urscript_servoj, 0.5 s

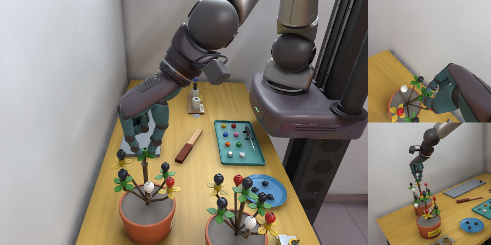R joints -52 22 0 98 -39 33 65, 441 392 213, 1 3 -100, 97 26 2, 1, tips 14 35 125, 16 57 126, 6 45 63, -10 43 56, -22 41 51. Torso joints 654. Camera 382 782 522, -2 -84 -54, -100 0 3
servoj([-0.8994, 0.3872, -0.0061, 1.7055, -0.6747, 0.5800, 1.1304])
rq_move(252)
set_thumb([0.014, 0.035, 0.125])
set_index([0.016, 0.057, 0.126])
set_middle([0.006, 0.045, 0.063])
set_ring([-0.010, 0.043, 0.056])
set_little([-0.022, 0.041, 0.051])
set_torso([0.654])

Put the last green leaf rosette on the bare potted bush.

servoj([-0.9209, 0.4125, -0.0324, 1.7289, -0.7143, 0.5364, 1.1834])
rq_move(255)
set_thumb([0.017, 0.052, 0.119])
set_index([0.019, 0.040, 0.120])
set_ring([-0.011, 0.044, 0.055])
set_little([-0.021, 0.041, 0.051])
